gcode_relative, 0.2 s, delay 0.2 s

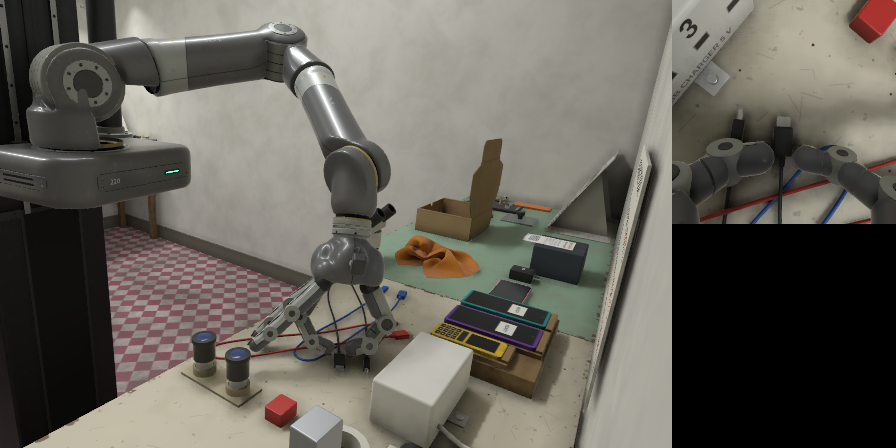R 547 18 775, 10 -33 -94, -90 -42 5, 15, tips 0 -20 158, 30 122 159, 0 18 160, -30 124 157. Camera 751 -535 1146, -36 89 -28, 92 39 7

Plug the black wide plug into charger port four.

G91 G1 X0.0 Y0.0 Z0.0 A0.0 B0.0 C0.0 S10.1
M100 (thumb) 0.0 3.7 0.7
M100 (index) 0.0 -1.2 1.2
M100 (middle) 0.0 -4.3 -0.1
